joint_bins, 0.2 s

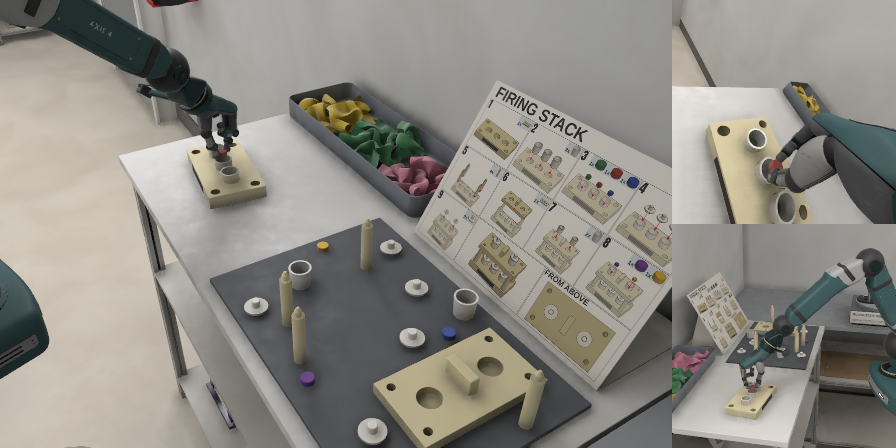R joints -4 19 112 11 0, 610 52 70, 1 0 -100, 100 6 1, 7, tips 15 30 125, 15 60 126, 6 44 64. Torso joints 490. Base. Camera -92 -845 688, 62 52 -59, 65 -76 0

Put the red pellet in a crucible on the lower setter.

128 130 129 125 128 0 128 128 128 128 128 128 128 128 128 128 128 128 128
